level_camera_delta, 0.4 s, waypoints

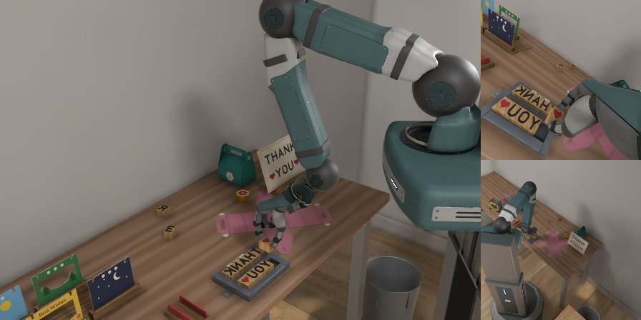R 44 732 1015, -13 98 -14, -74 0 67, 15, tips 15 27 125, 15 69 125, 7 45 63. Base. Camera 811, -1 45 89, 100 3 0

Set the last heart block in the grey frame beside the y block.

R514519490500500500485t501509498i501492498m500500500 B500500500
